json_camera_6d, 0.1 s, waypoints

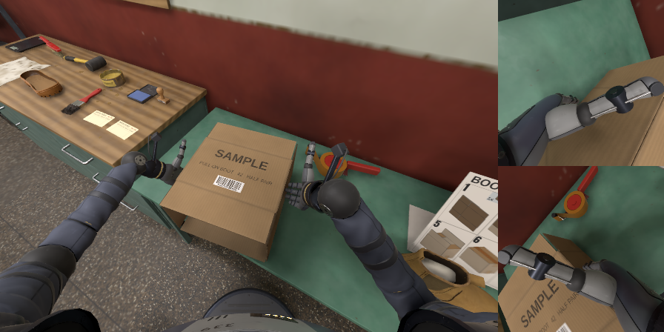R 90 47 581, -74 -16 66, 60 30 74, 96, tips 122 1 32, 22 115 120, 3 112 125, -15 113 120, -30 109 99. L -187 45 753, 93 31 19, 22 -7 -97, 96, tips 122 -1 30, 22 -115 120, 5 -117 124, -10 -122 114, -30 -109 99. Base. Head 0 52. Camera 1462, 0 -62 -79
{"right": {"position": [0.090, 0.047, 0.581], "rotation": [0.316, -0.940, 0.127, 0.596, 0.301, 0.744], "gripper": 0.096, "thumb": [0.122, 0.001, 0.032], "index": [0.022, 0.115, 0.120], "middle": [0.003, 0.112, 0.125], "ring": [-0.015, 0.113, 0.120], "little": [-0.030, 0.109, 0.099]}, "left": {"position": [-0.187, 0.045, 0.753], "rotation": [0.285, -0.949, 0.136, 0.220, -0.074, -0.973], "gripper": 0.096, "thumb": [0.122, -0.001, 0.030], "index": [0.022, -0.115, 0.120], "middle": [0.005, -0.117, 0.124], "ring": [-0.010, -0.122, 0.114], "little": [-0.030, -0.109, 0.099]}, "base": [0.000, 0.000, 0.000], "head": [0.000, 0.908]}

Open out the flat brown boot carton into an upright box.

{"right": {"position": [0.118, 0.066, 0.573], "rotation": [0.284, -0.959, -0.022, 0.621, 0.166, 0.766], "gripper": 0.096, "thumb": [0.122, 0.000, 0.032], "index": [0.022, 0.115, 0.120], "middle": [0.003, 0.112, 0.125], "ring": [-0.016, 0.114, 0.120], "little": [-0.030, 0.109, 0.099]}, "left": {"position": [-0.190, 0.050, 0.744], "rotation": [0.290, -0.957, -0.023, 0.219, 0.090, -0.972], "gripper": 0.096, "thumb": [0.122, 0.000, 0.032], "index": [0.022, -0.114, 0.121], "middle": [0.005, -0.117, 0.124], "ring": [-0.013, -0.117, 0.118], "little": [-0.030, -0.108, 0.099]}, "base": [0.000, 0.000, 0.000], "head": [0.002, 0.906]}
